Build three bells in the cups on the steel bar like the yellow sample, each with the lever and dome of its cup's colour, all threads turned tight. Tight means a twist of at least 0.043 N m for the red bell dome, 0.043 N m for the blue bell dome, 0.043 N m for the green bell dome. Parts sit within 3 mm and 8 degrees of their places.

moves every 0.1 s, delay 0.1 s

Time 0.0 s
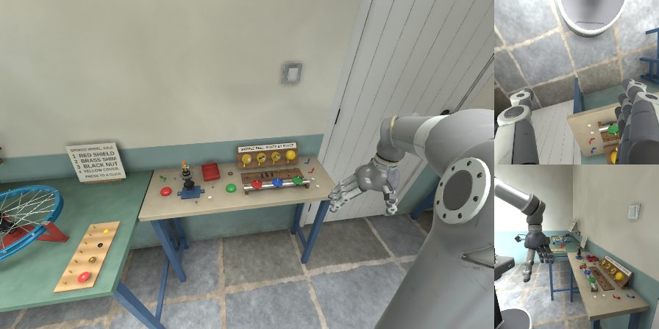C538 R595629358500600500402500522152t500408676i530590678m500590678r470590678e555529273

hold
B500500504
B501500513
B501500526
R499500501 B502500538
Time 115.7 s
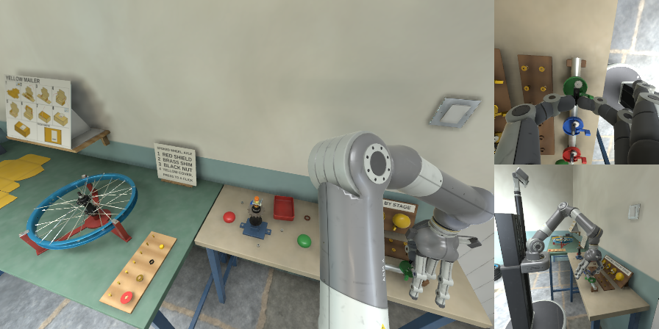C538 R633660324506600494472496404002t500485658i530605672m500511661r470600674e540551313

hold
R500503500
R501505500
R501505500500500501500
R501504500
R500503500
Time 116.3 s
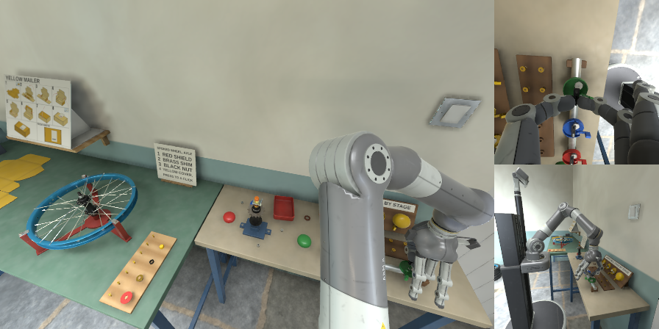C538 R633662324505600494472496404002t500485658i530605672m500511661r470600674e541551314

R500503500
hold
hold
hold
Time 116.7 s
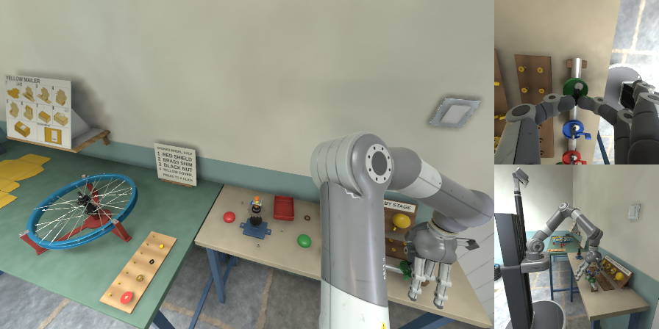C538 R633663324505600494472496404002t500485658i530605672m500511661r470600674e542552315

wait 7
R500501500
R499501500
hold
hold
R500501499
hold
hold
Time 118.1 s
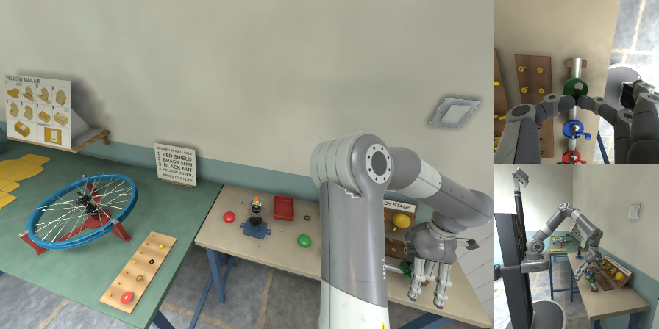C538 R633663324505600494472496404002t500485658i530605672m500511661r470600674e542552314

hold
R500501500
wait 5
R500499500
R500497500
R500496500
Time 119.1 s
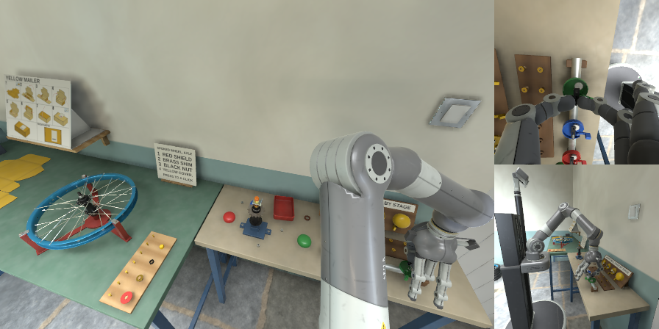C538 R633663324505600494472496404002t500485658i530605672m500511661r470600674e542551314

R500495500
R501496500
R501497500
hold
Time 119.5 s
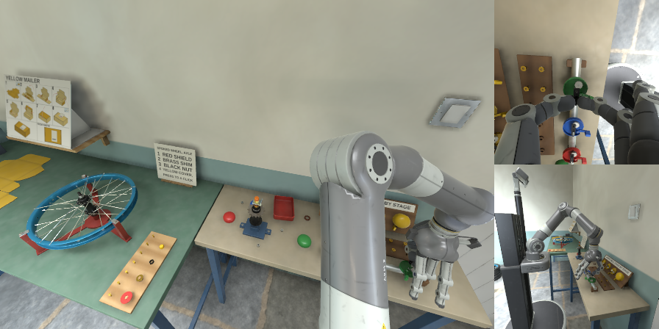C538 R633661324505600494472496404002t500485658i530605672m500511661r470600674e541551314

hold
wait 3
R499502500
R499504500499500500500
R500505500
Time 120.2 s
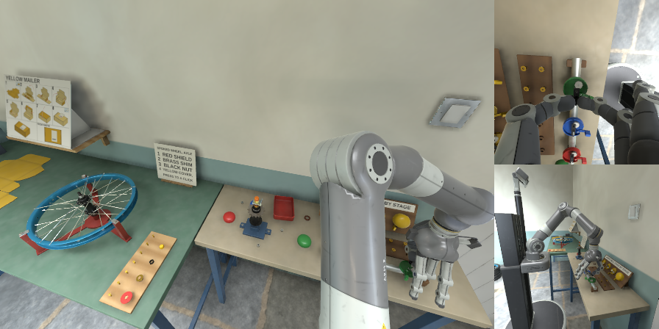C538 R633661324505600494472496404002t500485658i530605672m500511661r470600674e541551314

R500504500
R500503500
R500502500
hold
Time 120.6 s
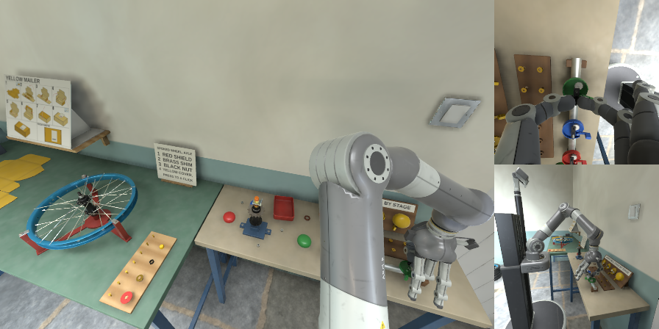C538 R633663324505600493472495404002t500485658i530605672m500511661r470600674e542552315

R500501500
hold
R500501500
hold
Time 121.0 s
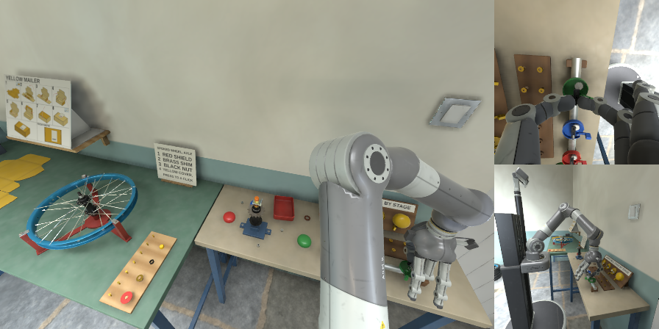C538 R633663324505600494472495404002t500485658i530605672m500511661r470600674e542552315

hold
R501501500
hold
hold
hold
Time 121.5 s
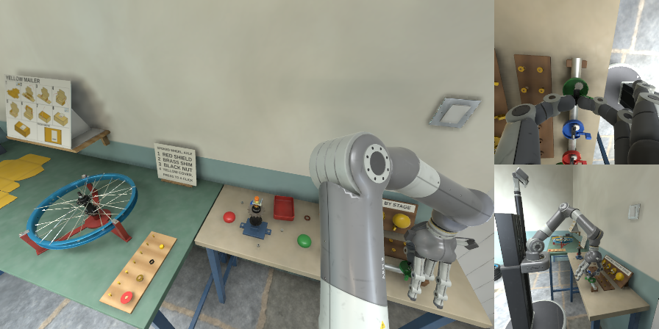C538 R633663324505600494472495404002t500485658i530605672m500511661r470600674e542552315

hold
R500501501
R499501500
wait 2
R500501499
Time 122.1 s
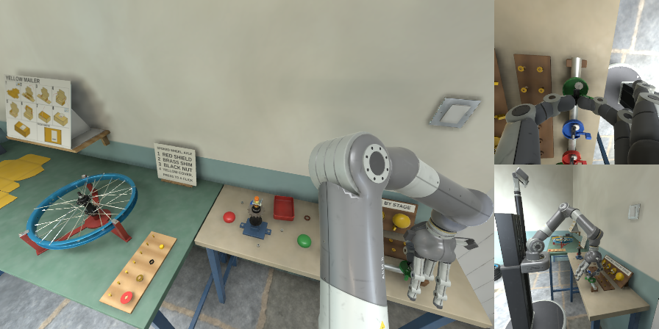C538 R633663324505600494472495404002t500485658i530605672m500511661r470600674e541552315

hold
R501500499
hold
R501501500
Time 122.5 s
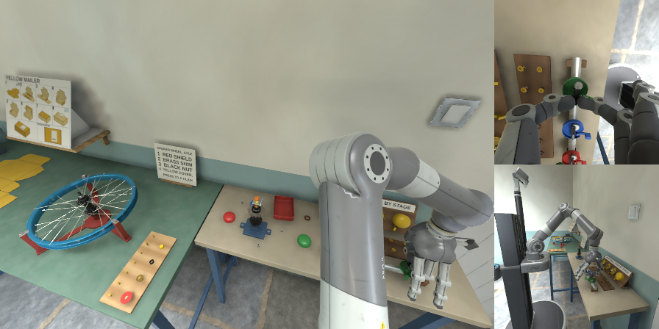C538 R633663324505600494472495404002t500485658i530605672m500511661r470600674e542552315

hold
hold
hold
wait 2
R501499500t500504497m500496498
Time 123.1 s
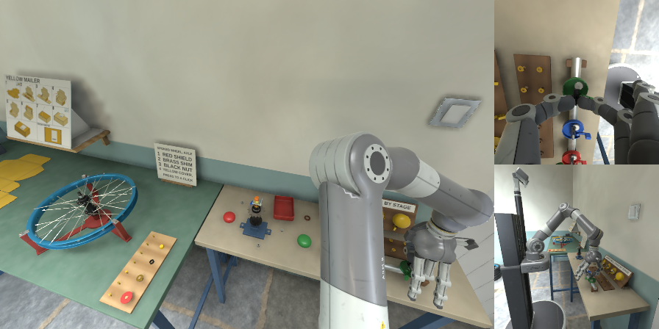C538 R633663324505600494472495404002t500485658i530605672m500511661r470600674e542552315

R501497500
R500495500
R500494500
R500496500
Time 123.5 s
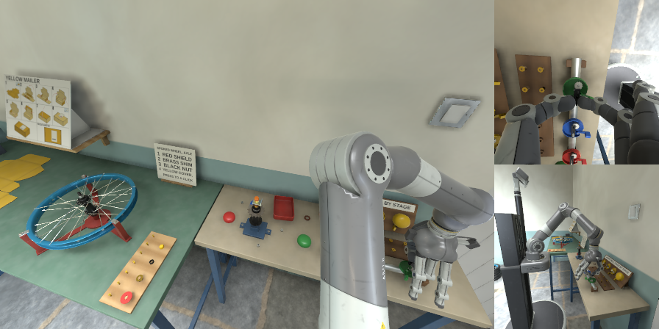C538 R633661324505600494472495404002t500486657i530605672m500512661r470600674e541551314

R500498500
hold
hold
hold
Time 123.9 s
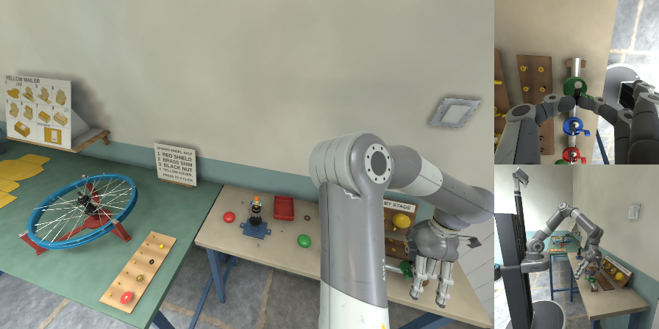C538 R633661324505600494472495404002t500486657i530605672m500512661r470600674e541551314

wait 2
R500502501500496500500
R500504501501493500500
R500505500501494500500
R500504500500497500500
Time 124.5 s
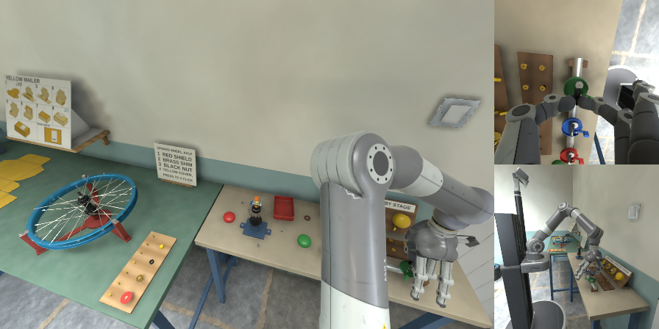C538 R633662325505600494478496403002t500486657i530605672m500512661r470600674e542550313

R500503500
R501502500
hold
hold
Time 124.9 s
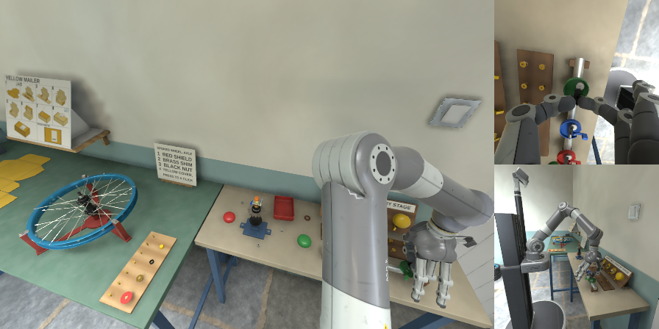C538 R633663325505600494480496402002t500486657i530605672m500512661r470600674e542551314

R500502500
Rt500503499m500494497
hold
hold
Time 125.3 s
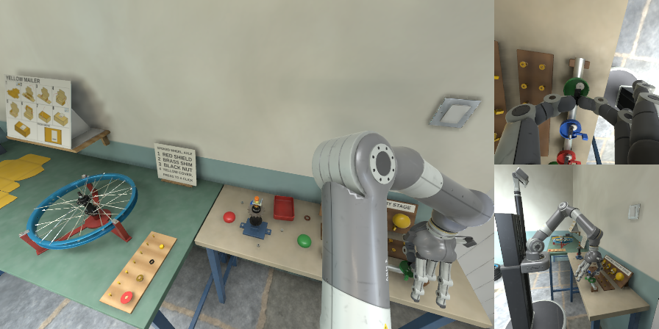C538 R633663325505600495480496402002t500486657i530605672m500512661r470600674e542551314

R501501499
hold
R501501500
hold
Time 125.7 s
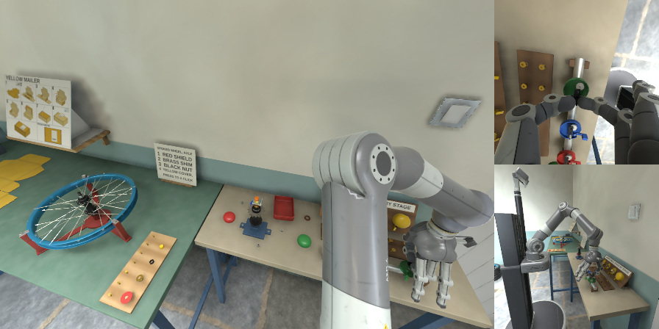C538 R633663325505600495480496402002t500486657i530605672m500512661r470600674e542551313

R500501500
hold
hold
R499501500
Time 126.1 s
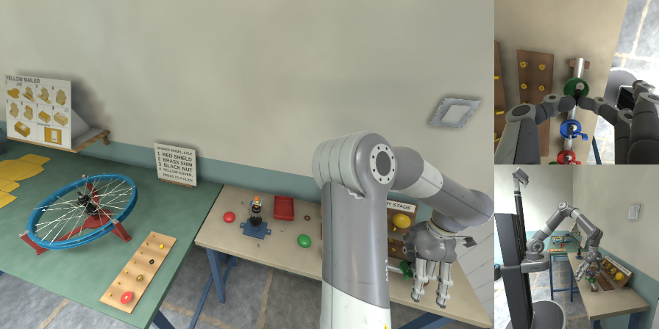C538 R633663325505600494480496402002t500486657i530605672m500512661r470600674e542551314

R499501499
R500501499
R501501499
hold
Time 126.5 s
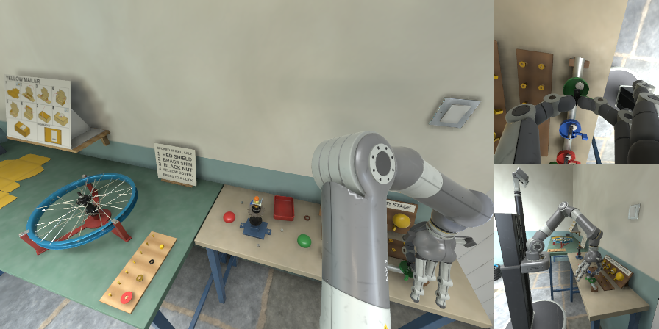C538 R633663325505600494480496402002t500486658i530605672m500512661r470600674e542551313

hold
hold
R501501500
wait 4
R501499500
R501497500
R501495500
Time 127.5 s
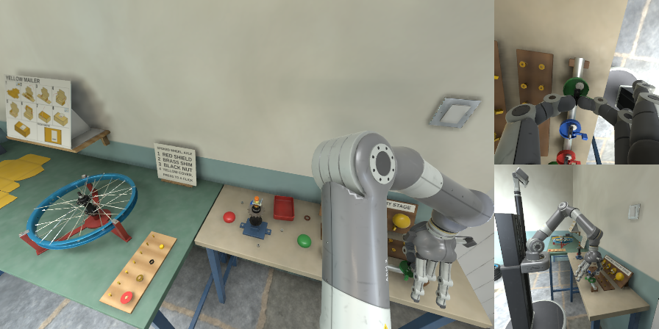C538 R633663324505600494480496402002t500486658i530605672m500512661r470600674e542550313

R500494500
R500495500
hold
hold
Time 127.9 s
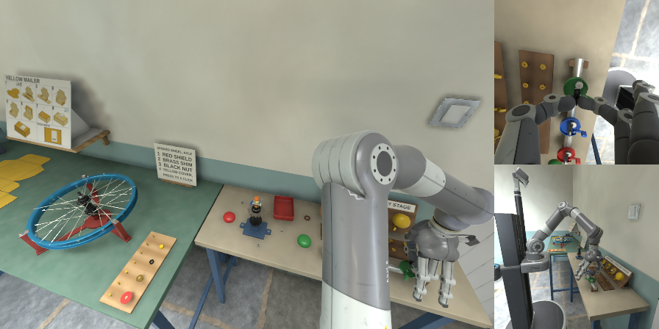C538 R633661324505600494480496402002t500486658i530605672m500512661r470600674e542550313

hold
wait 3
R500500500501501504500
R500500500502503508500
R502501500502504512500
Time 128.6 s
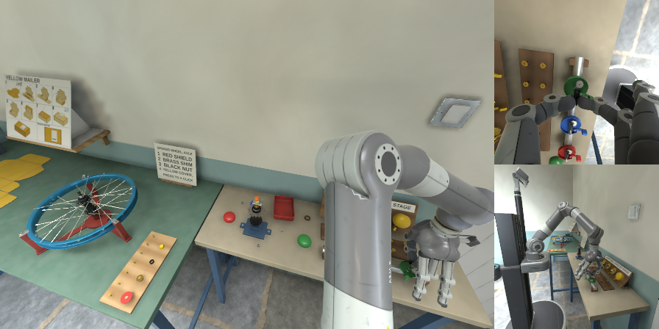C538 R633661325499600496478496402002t500486658i530605672m500512661r470600674e545550312

R501502500503504514500
R501502500503504513500
R501501499503504511500
R500500500503503507500
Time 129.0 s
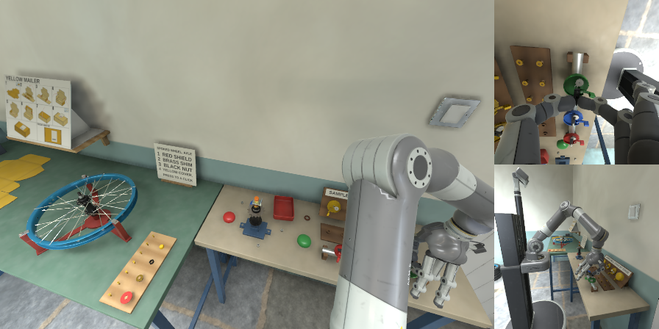C538 R633661325482598499474495404002t500486658i530605672m500512661r470600674e555551313

R500500500502501504500
hold
hold
hold
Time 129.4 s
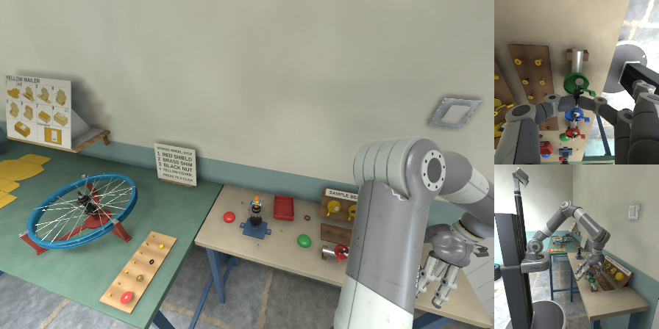C538 R633661325477597502472496404002t500486658i530605672m500512661r470600674e560552312

R500500500
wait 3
R500502500498500500500
R500503500496499500500
R500503501
R500502500498499500500
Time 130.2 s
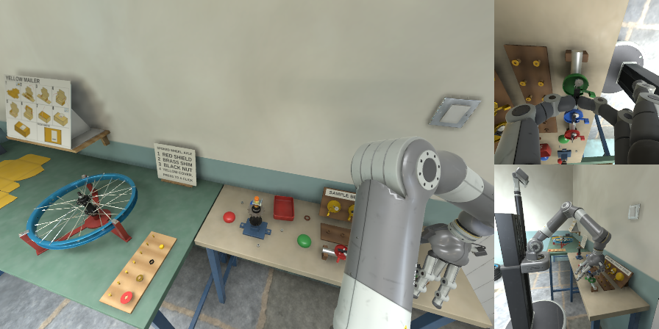C538 R633662325477597498473492404002t500486658i530605672m500512661r470600674e560553314

R500502499499500500500
R500502500
R500502500
hold
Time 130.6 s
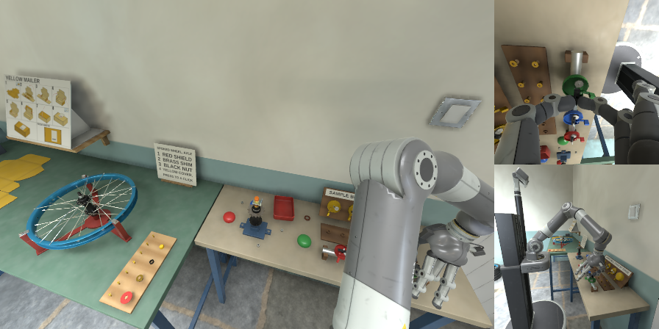C538 R633663325477597497473491404002t500486658i530605672m500512661r470600674e560554314

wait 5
R500501500
R500503500
R499504500499500498500
R499504500499500495500
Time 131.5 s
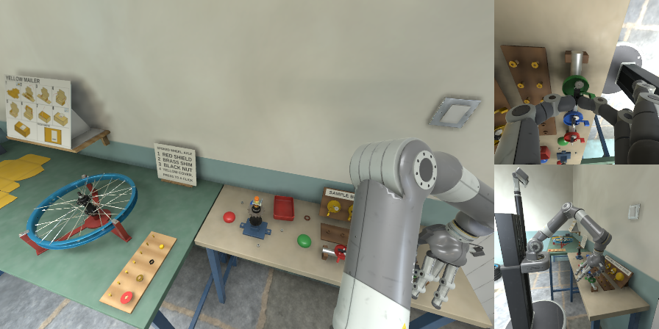C538 R633664325477597497473491404002t500486658i530605672m500512661r470600674e561554315

R499504500498500491500
R499505500498500489500
R499505501498500490500
R499505500498500492500
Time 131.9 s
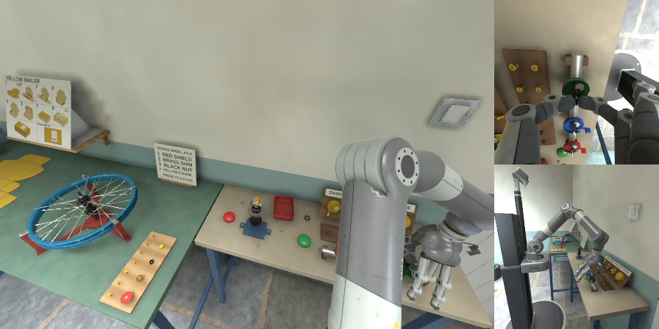C538 R633666325488599495472492404002t500486658i530605672m500512661r470600674e553554316

R499504500499500494500
R500503501
R500502500500500499500
R500502500
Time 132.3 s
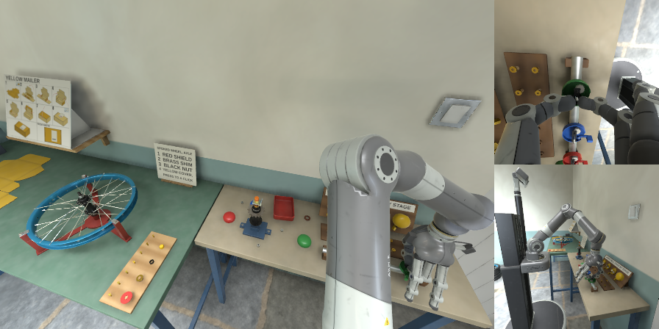C538 R633668325497600494472493404002t500486658i530605672m500512661r470600674e548555318

hold
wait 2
R500499500t500501499m500497498
Rt500499500m500499500
R500498500t500498500m500502500
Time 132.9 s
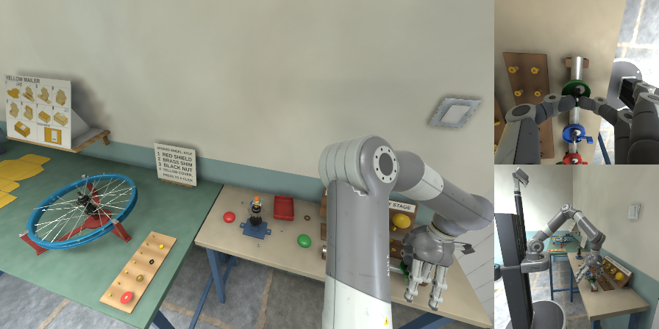C538 R633668325497600493472493404002t500486658i530605672m500512661r470600674e547555318

R500496500t500497500m500503500
R500491500t500496500i500505496m500506500r500507496
R499486500500499500500i500512492r500515491
R496487500500492500500i500513490r500516490
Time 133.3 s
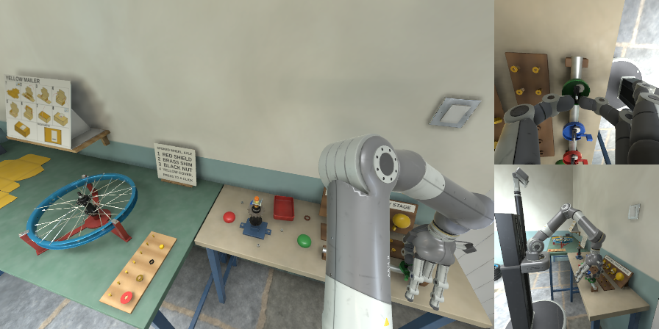C538 R633665325498600494472493404010t500482658i530608670m500516661r470604672e546553316

R491491500500484500500i500512490r500514490
R484494499499473501500i500505496m500500499r500510492
R478495500499464501500i500504497r500507494
R475496500500458501500i500505496
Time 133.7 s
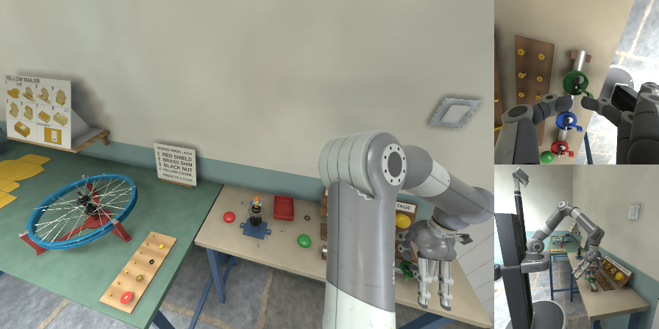C538 R628661324499600492503493400012t500481658i530618663m500517660r470621660e543545307

R473497500500455501500i500505496r500502498
R472497500499454501500i500505496
R472498500498454501500r500501499
R471498501498455501500
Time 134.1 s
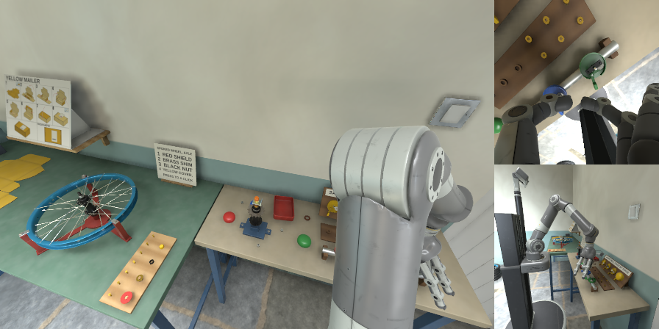C538 R616660325503600493566492426012t500481658i530623658m500517660r470624657e540535291

R472498501499455501500
R471499501499455501500
R471499501498455501500
R471499502498455500500
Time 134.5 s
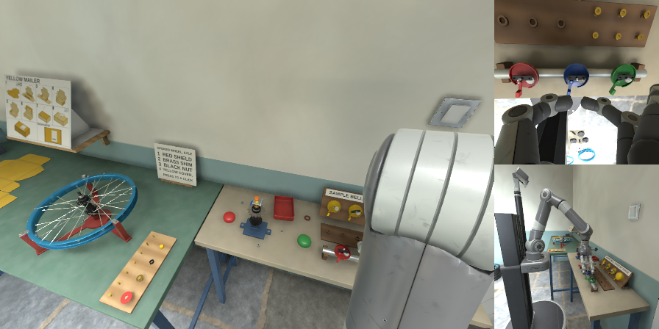C538 R605659325507600494597492477012t500481658i530625657m500517660r470624657e541530278

R470499503499455500500
R470500502499456500500
R470500503498456500500
R470500504499456499500
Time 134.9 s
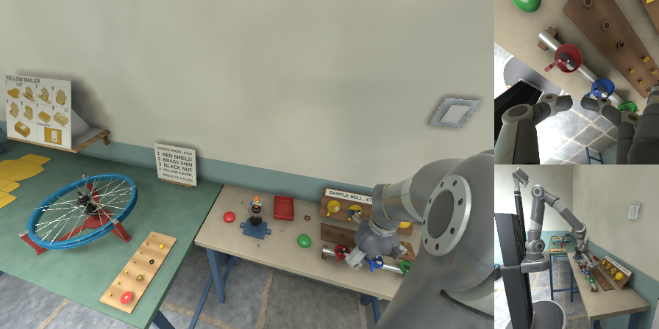C538 R592659326510599498589492545012t500481658i530625657m500517660r470624657e545527263

R469500504499457499500
R469500504499457499500
R468501505499456500500
R468501506500457500500
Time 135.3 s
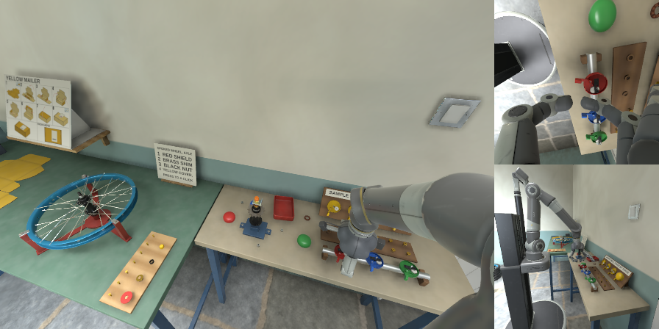C538 R577659329512599505532492594012t500481658i530625657m500517660r470624657e549526253

R468501506500457499500e508501490
R468501507500458499500e508501493
R466502508500458500500
R466502509501459500500
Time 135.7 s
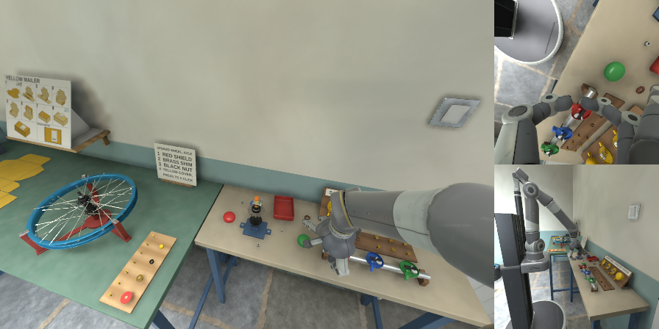C538 R562660332508599511467492594012t500481658i530625657m500517660r470624657e551526250

R465502510501460500500
R464502511501461500500
R462503513501461500500
R460504515501464500500
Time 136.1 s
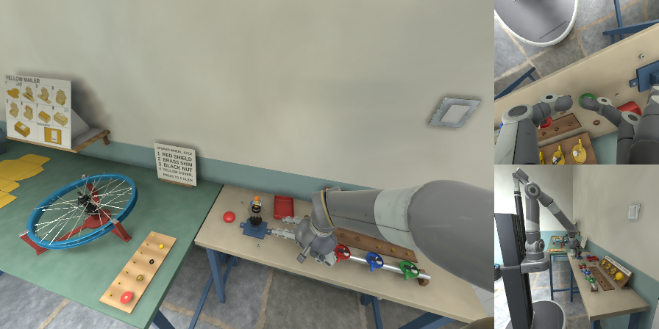C538 R548661336502599515423492563012t500481658i530625657m500517660r470624657e550526252

R458505516501467501500
R457506517501474501500
R456507518501482501500
R456509519500490501500
